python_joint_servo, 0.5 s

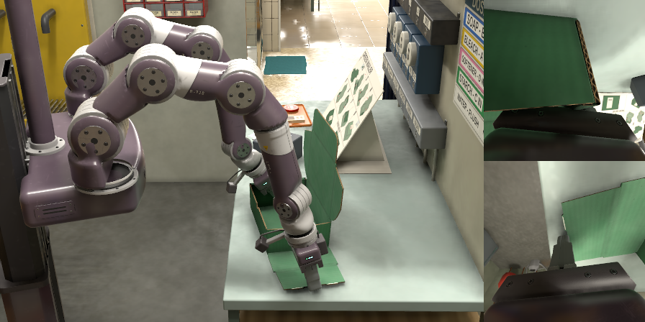R joints 13 47 42 76 37 2 -44, 475 -279 22, 22 -3 -97, 9 100 -1, 0. L joints -16 53 41 79 31 -30 -26, 530 112 28, 59 10 -80, 11 97 20, 30. Torso joints 855. Base. Camera 47 -1372 909, 22 87 -44, 97 -26 -3
right.servo_j([0.219, 0.825, 0.740, 1.331, 0.638, 0.029, -0.762])
right.gripper.move(0.000)
left.servo_j([-0.279, 0.924, 0.709, 1.376, 0.544, -0.519, -0.454])
left.gripper.move(0.030)
torso.move(0.855)
base.move(0.000, 0.000, 0.000)

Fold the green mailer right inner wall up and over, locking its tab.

right.servo_j([0.320, 0.615, 1.049, 1.077, 0.828, 0.335, -0.979])
left.servo_j([-0.287, 0.952, 0.721, 1.353, 0.543, -0.563, -0.435])
torso.move(0.854)
